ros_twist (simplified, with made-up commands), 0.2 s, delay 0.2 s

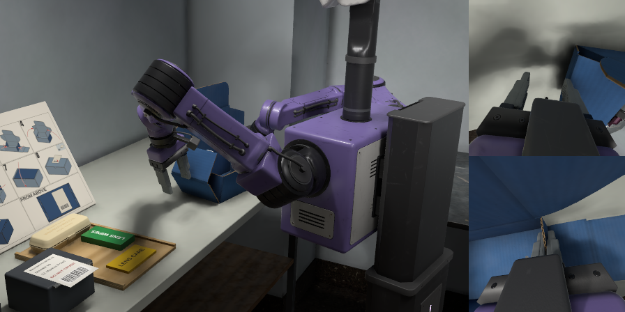R 513 -152 882, 60 2 -80, 3 -100 0, 6. L 475 146 914, 2 -31 -95, 2 -95 31, 61. Base. Camera -559 1136 1475, 61 -72 -33, -76 -65 1

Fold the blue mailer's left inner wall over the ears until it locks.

right_twist: {linear: {x: 0.000, y: 0.000, z: 0.000}, angular: {x: 0.00, y: 0.00, z: 0.00}}
right_gripper: {position: 0.000}
left_twist: {linear: {x: 0.002, y: -0.100, z: 0.051}, angular: {x: -0.29, y: -0.02, z: 0.00}}
left_gripper: {position: 0.062}
cmd_vel: {linear: {x: 0.000, y: 0.000}, angular: {z: 0.00}}
